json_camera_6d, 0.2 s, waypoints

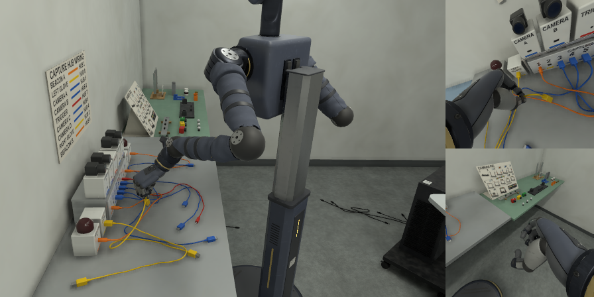R 220 -194 1817, -50 86 10, -48 -37 80, 17, tips 17 24 106, 17 69 108, 6 43 74, -10 40 66, -21 39 60. L -272 165 1241, -10 85 52, 92 -12 38, 0, tips 15 -40 125, 17 -50 125, 7 -45 62, -10 -43 56, -22 -42 51. Base. Camera 776, 5 -92 -40
{"right": {"position": [0.220, -0.194, 1.817], "rotation": [-0.723, -0.350, -0.595, -0.477, -0.370, 0.797], "gripper": 0.017, "thumb": [0.017, 0.024, 0.106], "index": [0.017, 0.069, 0.108], "middle": [0.006, 0.043, 0.074], "ring": [-0.010, 0.040, 0.066], "little": [-0.021, 0.039, 0.060]}, "left": {"position": [-0.272, 0.165, 1.241], "rotation": [-0.383, -0.512, 0.769, 0.918, -0.121, 0.377], "gripper": 0.000, "thumb": [0.015, -0.040, 0.125], "index": [0.017, -0.050, 0.125], "middle": [0.007, -0.045, 0.062], "ring": [-0.010, -0.043, 0.056], "little": [-0.022, -0.042, 0.051]}, "base": [0.000, 0.000, 0.000]}

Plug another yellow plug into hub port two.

{"right": {"position": [0.220, -0.193, 1.818], "rotation": [-0.721, -0.348, -0.599, -0.483, -0.369, 0.794], "gripper": 0.017, "thumb": [0.016, 0.024, 0.106], "index": [0.016, 0.070, 0.108], "middle": [0.007, 0.043, 0.074], "ring": [-0.009, 0.040, 0.065], "little": [-0.021, 0.039, 0.058]}, "left": {"position": [-0.243, 0.183, 1.236], "rotation": [-0.290, -0.520, 0.803, 0.953, -0.081, 0.292], "gripper": 0.000, "thumb": [0.021, -0.083, 0.098], "index": [0.026, -0.011, 0.097], "middle": [0.007, -0.045, 0.063], "ring": [-0.011, -0.042, 0.057], "little": [-0.021, -0.041, 0.051]}, "base": [0.000, 0.000, 0.000]}
